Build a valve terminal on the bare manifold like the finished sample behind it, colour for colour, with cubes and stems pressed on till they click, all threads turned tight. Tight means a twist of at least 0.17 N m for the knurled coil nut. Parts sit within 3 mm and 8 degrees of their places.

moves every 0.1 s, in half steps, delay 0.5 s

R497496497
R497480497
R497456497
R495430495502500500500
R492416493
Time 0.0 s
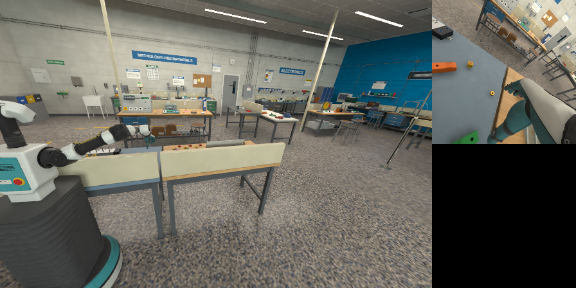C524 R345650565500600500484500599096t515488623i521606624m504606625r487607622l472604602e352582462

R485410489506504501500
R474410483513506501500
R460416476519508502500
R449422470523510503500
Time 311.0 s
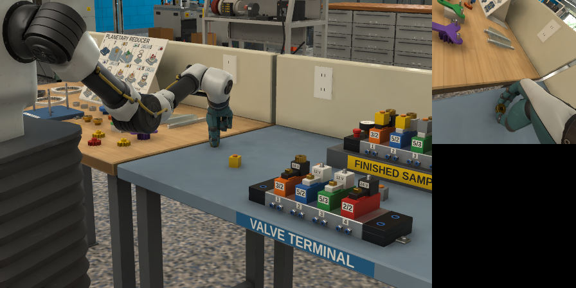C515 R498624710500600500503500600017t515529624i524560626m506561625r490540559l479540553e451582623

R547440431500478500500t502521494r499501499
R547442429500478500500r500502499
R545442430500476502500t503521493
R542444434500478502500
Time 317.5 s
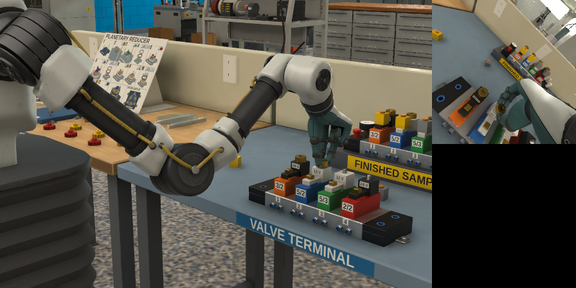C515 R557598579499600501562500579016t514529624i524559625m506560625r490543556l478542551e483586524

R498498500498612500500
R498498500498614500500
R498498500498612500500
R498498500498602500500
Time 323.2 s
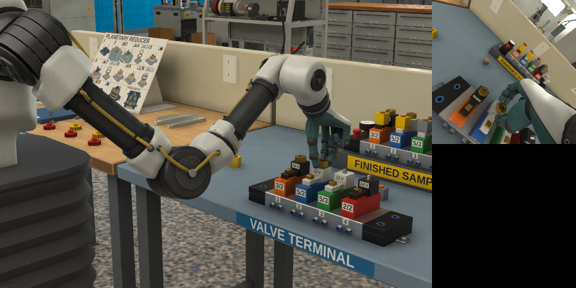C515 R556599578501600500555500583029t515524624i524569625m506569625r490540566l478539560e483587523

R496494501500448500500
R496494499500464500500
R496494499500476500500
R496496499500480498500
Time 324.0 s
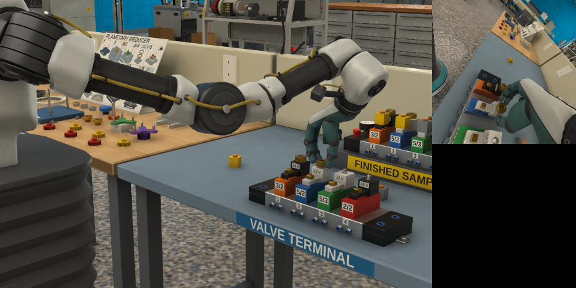C515 R557599578500600500450500586029t515524624i524569625m506569625r490540566l478539560e498558534

hold
hold
hold
hold
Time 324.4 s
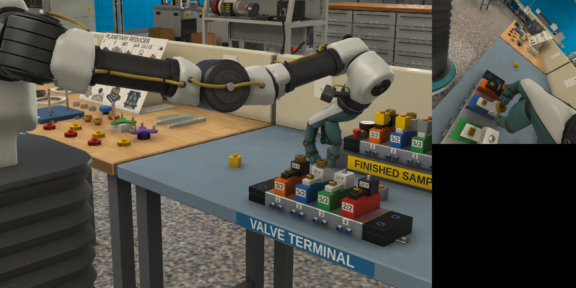C515 R557599578500600500438500578029t515524624i524569625m506569625r490540566l478539560e500547538

Rt500504500i500495500m500495500
Rt500505500
Ri500495500m500495500
Rt500504500i500497500m500499500
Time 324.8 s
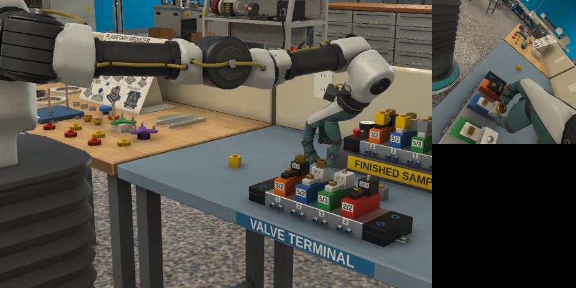C515 R557599578500600500434500575029t515524624i524569625m506569625r490540566l478539560e500540540

Rt500499500i500499500
Rt500504499i499497499m500496499r500500499l501500499
Rt501510497i499495498m500494497r500500497l501500497
Rt501513496i499493498m500493497
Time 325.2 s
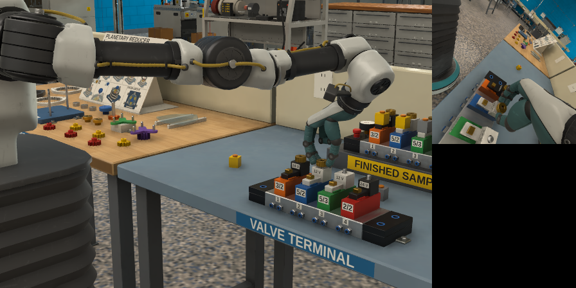C515 R557599578500600500434500576021t515528624i524564626m506565626r490540566l478539560e500540540

Rt501509498i499495499m500495498
Rt500502500i500499500m500499500r500500501l500500501
Rt500498500i500502500m500502500r500500502l500500502
Rt500496500i500504500m500504500
Rt500494500i500505500m500505500
Ri500506500m500505500
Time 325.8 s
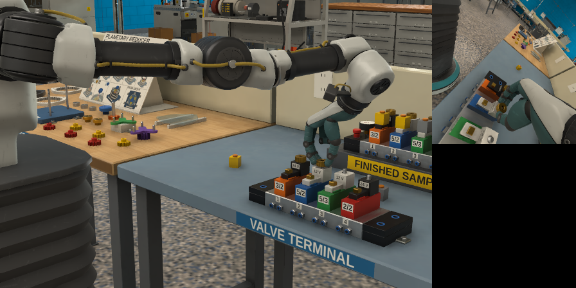C515 R557599578500600500435500576017t515531624i524562625m506564625r490540563l479539557e500540540

Ri500504500m500503500r500500501
Rm500501500
Rl500500501
hold
hold
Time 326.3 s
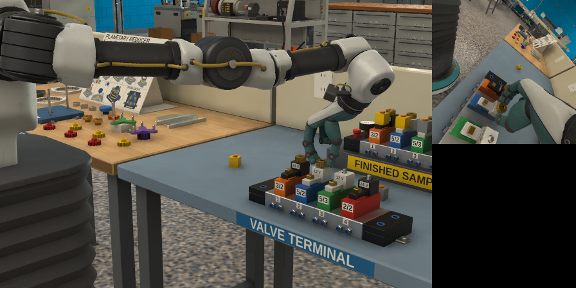C515 R557599578500600500435500576028t515525624i524567626m506569625r490540565l479539559e500540540

hold
R492496500i500499500
Rt500507499i500496499m500496499r500500499l500500499
Rt500500501i500499500m500499500r499500500l501500500
Rt501509499i499495499m500495499r500500499l500500499e499520496
Rt500498500i500501500m500500501r500500501l500500501
Rt500498500m500501500
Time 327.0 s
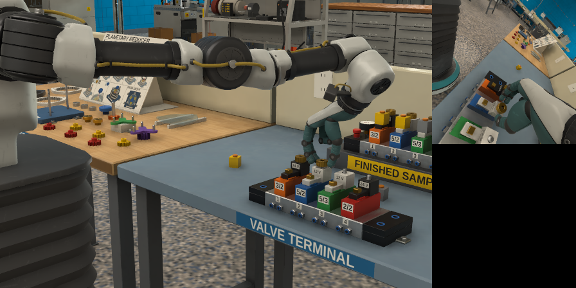C515 R557599578500600500435500576032t515523624i524570626m506571625r490540566l479539560e500540540

Rt499496501
Rm500501500
Rl500500499
Rr500500499
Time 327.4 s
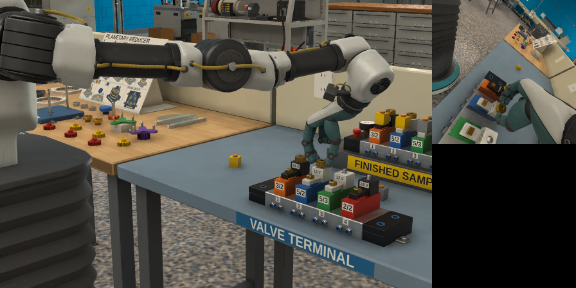C515 R557599578500600500435500576023t515529624i523566625m506567625r490540566l479539559e500541540

Rt500507499i500496500m500495500
hold
Rt500506500i500496500m500495500
Rt500499500i500496500m500496500
Rt501502499i500501500m500499499
Rt501508497i500499499m500497498r500500499l501500499
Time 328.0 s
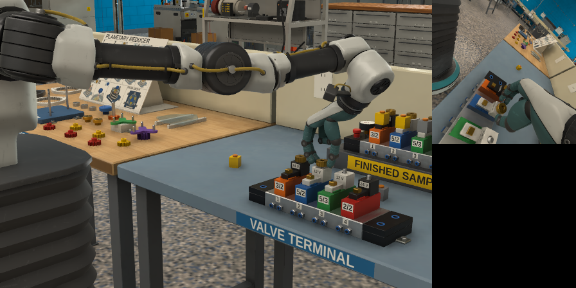C515 R557599578500600500435500576029t515524625i524569625m506569625r490540566l478539560e500542540

Rt501514496i499496498m499495497r500500497l501500497
Ri499495499m499494498
R494494501m500493498r500500497l501500497e499508494
R496494501500508500500t501507498i500498500m500496499r500500497e495544486
R494496501500518500500r500500497l501501498e491572475
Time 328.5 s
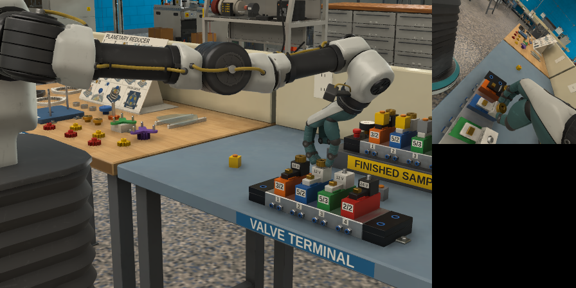C515 R557599578500600500435500576020t515528624i524564625m507564626r490540566l478539559e500542540

R494496501500522498500t500509497m500495498r500500497l500500498
R494496501502522499500t500511497i499497499l500500498
R496496501502522500500t500508498i499498499m500496498r500501497l500500498
R498496501500522500500l500501498
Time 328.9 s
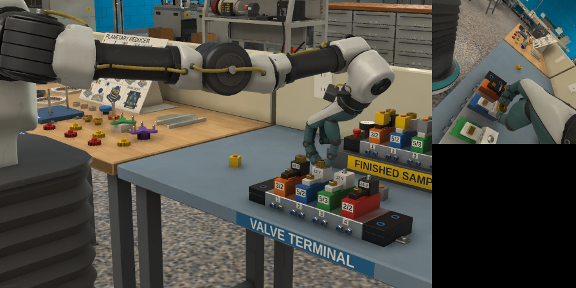C515 R557599578500600500435500576018t515531624i523563625m506564625r490540563l479539556e500543540

R498496501500522500500
R498496501500534500500r499501499l500501499
R498496501500556500500t501510498m500496499l500501499
R496496499500572500500t501512497i500496499m500495499r500501499
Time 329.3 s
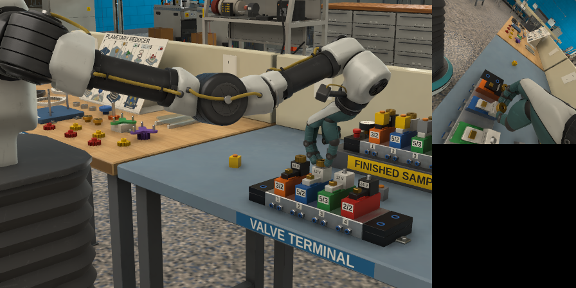C515 R557599578501600500445500584018t515530624i524563625m506563625r490540559l479539553e498557535

R496496499500586500500t501513496r500502499l500501500
R496496501500598500500t501511497
R495496503500608500500t501508498i499497499m500496498
R495496503500610500500t501509498m500495498
